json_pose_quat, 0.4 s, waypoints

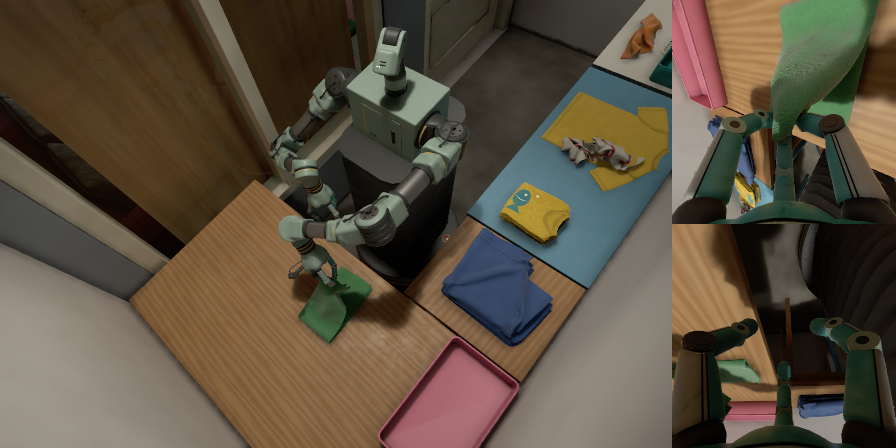R 354 -70 859, 3 26 -96, -82 55 13, 67, tips 0 -42 147, 36 21 147, -36 21 147. L 557 140 931, 10 56 -82, 51 -74 -45, 3, tips 0 10 147, 5 -9 143, -7 -3 147. Base. Camera 736 606 2204, -24 -41 -88, -67 73 -16
{"right": {"position": [0.354, -0.070, 0.859], "rotation": [0.073, -0.461, 0.878, 0.111], "gripper": 0.067, "thumb": [0.000, -0.042, 0.147], "index": [0.036, 0.021, 0.147], "middle": [-0.036, 0.021, 0.147]}, "left": {"position": [0.557, 0.140, 0.931], "rotation": [0.273, -0.924, -0.240, -0.122], "gripper": 0.003, "thumb": [0.000, 0.010, 0.147], "index": [0.005, -0.009, 0.143], "middle": [-0.007, -0.003, 0.147]}, "base": [0.000, 0.000, 0.000]}

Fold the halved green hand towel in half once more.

{"left": {"position": [0.581, 0.134, 0.948], "rotation": [0.218, -0.933, -0.245, -0.146], "gripper": 0.029, "thumb": [0.000, -0.018, 0.128], "index": [-0.017, 0.010, 0.122], "middle": [0.026, 0.015, 0.116]}}
